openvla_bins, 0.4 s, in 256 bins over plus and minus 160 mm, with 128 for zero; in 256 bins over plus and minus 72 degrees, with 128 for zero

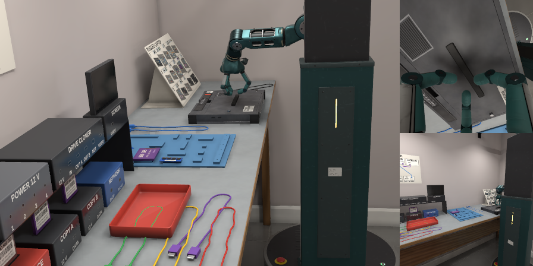R 138 -158 2151, 7 95 32, 34 27 -90, 34, tips 0 -28 137, 21 12 136, -20 12 136. Base. Camera 602, -6 -95 -31

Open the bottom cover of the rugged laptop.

128 128 128 128 128 128 52 128 131 127 128 128 129 128 128 129 128 128 128
